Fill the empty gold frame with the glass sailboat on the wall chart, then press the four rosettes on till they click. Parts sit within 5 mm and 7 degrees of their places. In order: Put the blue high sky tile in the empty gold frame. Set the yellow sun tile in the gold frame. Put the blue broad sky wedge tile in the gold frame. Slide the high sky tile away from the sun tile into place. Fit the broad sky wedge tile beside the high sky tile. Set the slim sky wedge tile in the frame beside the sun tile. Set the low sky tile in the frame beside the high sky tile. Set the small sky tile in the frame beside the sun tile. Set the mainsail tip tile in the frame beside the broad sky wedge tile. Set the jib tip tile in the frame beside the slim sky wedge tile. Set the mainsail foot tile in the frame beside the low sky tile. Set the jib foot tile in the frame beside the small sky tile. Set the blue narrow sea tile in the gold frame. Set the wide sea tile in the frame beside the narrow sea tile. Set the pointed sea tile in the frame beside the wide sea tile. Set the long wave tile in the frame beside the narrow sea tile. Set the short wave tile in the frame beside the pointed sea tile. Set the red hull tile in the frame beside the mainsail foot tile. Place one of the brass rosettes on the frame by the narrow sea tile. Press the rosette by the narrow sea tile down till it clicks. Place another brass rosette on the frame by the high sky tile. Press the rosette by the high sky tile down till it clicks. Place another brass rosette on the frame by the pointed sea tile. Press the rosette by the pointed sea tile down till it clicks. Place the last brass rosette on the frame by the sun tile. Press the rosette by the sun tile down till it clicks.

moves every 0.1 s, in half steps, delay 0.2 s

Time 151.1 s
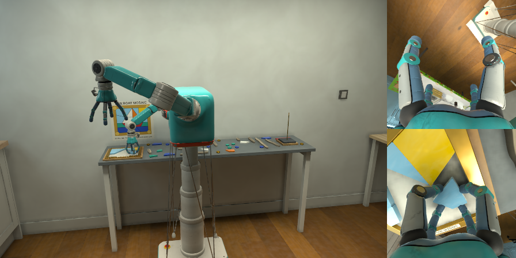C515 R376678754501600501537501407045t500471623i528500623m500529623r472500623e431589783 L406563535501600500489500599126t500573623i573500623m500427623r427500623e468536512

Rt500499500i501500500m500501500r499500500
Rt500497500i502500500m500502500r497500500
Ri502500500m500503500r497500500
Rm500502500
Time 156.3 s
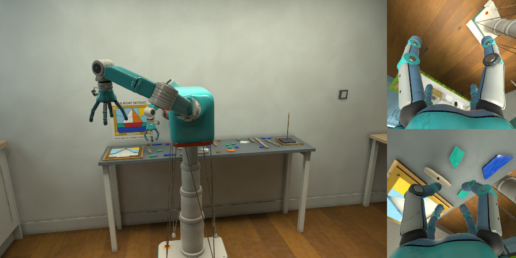C515 R414653758501600501517501402054t500466623i534500623m500534623r467500623e456556797 L405563535501600500489500599126t500573623i573500623m500427623r427500623e469536512

R509496501 B469500499
B460501498
B452501498
B445501498
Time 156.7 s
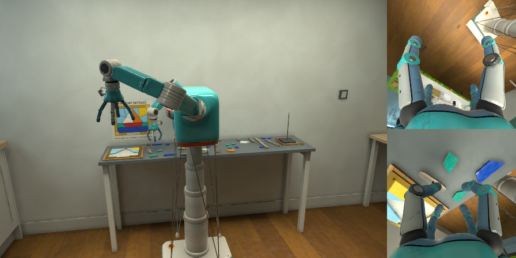C515 R424653758501600501518501402054t500466623i534500623m500534623r467500623e467556799 L418563536501600500488500599126t500573623i573500623m500427623r427500623e483536513

B440501499
B436501500
B432501501
B430501503
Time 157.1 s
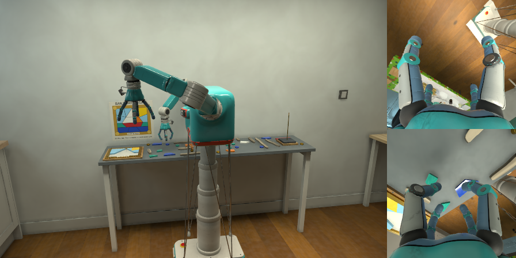C515 R444653761501600501518501402054t500466623i534500623m500534623r467500623e485556801 L438563538501600500488500599126t500573623i573500623m500427623r427500623e501536515

B429501504
B431501505
B433500505
B437500506
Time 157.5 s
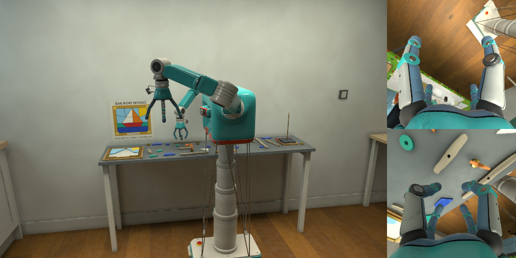C515 R477653765501600501518501402054t500466623i534500623m500534623r467500623e522556805 L472563542501600500488500599126t500573623i573500623m500427623r427500623e538536520

B442501504
B448501504
B455501504
B464500504
